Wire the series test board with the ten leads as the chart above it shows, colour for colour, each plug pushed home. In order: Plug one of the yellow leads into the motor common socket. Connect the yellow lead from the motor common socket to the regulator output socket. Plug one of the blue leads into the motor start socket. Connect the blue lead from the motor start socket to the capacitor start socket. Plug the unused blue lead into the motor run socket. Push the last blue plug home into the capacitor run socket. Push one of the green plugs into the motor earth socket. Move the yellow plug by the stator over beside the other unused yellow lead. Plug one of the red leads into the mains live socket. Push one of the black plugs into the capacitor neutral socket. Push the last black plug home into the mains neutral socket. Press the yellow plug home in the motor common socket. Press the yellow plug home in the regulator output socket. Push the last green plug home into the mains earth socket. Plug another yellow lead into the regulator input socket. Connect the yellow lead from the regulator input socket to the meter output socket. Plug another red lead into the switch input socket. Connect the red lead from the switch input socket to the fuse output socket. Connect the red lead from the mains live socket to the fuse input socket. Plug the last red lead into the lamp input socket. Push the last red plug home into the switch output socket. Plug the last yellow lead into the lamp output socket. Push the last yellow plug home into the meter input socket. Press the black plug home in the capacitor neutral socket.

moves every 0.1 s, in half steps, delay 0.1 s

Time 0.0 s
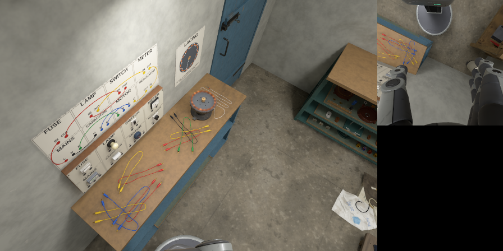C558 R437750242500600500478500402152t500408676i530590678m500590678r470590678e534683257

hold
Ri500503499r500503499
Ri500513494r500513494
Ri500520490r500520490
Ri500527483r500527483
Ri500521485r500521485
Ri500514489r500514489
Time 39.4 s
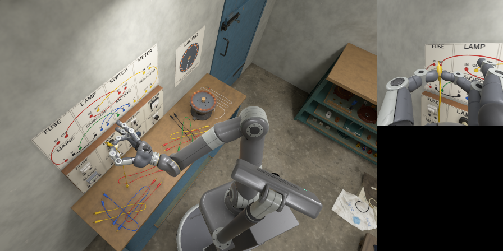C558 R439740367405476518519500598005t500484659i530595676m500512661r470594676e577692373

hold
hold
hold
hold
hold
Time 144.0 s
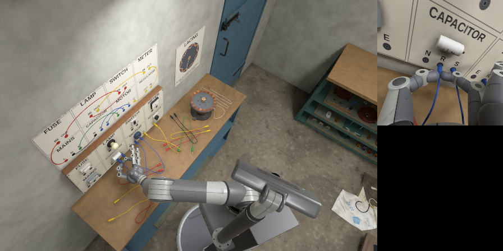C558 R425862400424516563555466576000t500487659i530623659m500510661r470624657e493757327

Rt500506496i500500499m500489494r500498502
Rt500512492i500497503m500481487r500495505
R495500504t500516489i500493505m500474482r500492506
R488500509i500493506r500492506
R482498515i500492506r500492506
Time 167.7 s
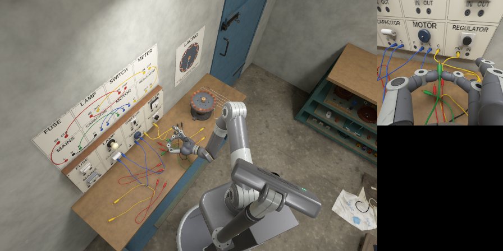C558 R497856438411521540541500591005t500484659i530592677m500512662r470592677e576745422

hold
R502500499
R504500500
R510500503
R512500502
R512500502
R510500503
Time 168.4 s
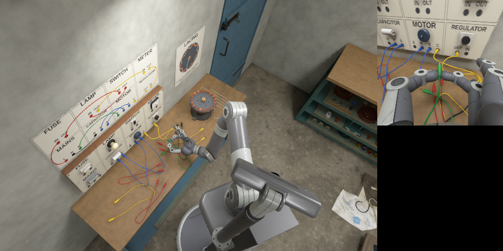C558 R499856438411521540541500591005t500484659i530593677m500512662r470593677e577745422

R509500501
R511500500
R511498500
R512498502
R512500502
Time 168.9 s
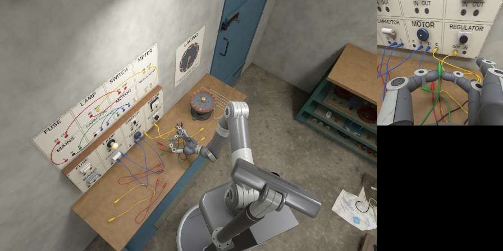C558 R502856439411521540541500591005t500484659i530593677m500512662r470593677e579745422

R510500503
R510500503
R512500502
R511500500
R511500500
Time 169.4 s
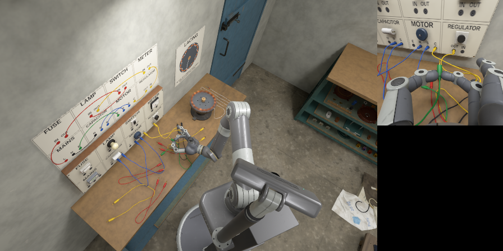C558 R505856439411521540541500591005t500484659i530593677m500512662r470593677e581745422

R512500502
R512498502e500498500
R512498502
R509500501
R512502502
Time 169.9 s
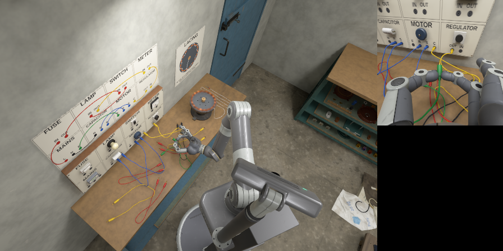C558 R508856440411521540541500591005t500484659i530593677m500512662r470593677e582744423

R512500502
R512500502
R512500502
R512500502
R512498502
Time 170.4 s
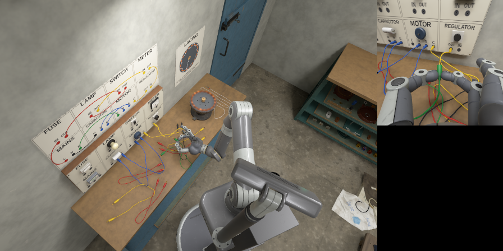C558 R511856440411521540541500591005t500484659i530593677m500512662r470592677e584744423

R511498500
R511500500
R512500502
R512500504t500511494i500501500m500483490r500504499
R512500502t500509495m500485492r500503499
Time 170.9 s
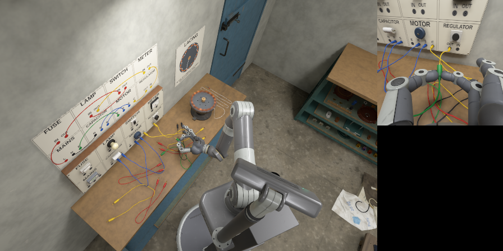C558 R513856440411521540541500591005t500484659i530593677m500512662r470591678e586744423

R512500502t500510494m500484491
R513500501t500512493m500482489
R514500503t500513492m500480487
R514500503t500515491m500477485
R497500499t500517489m500474482
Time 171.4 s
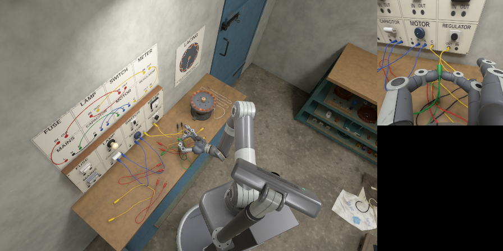C558 R516856441410521539540500592005t500484659i530594677m500512662r470588679e588744423

hold
R500500500
hold
hold
hold
R500500504t500518488m500473481
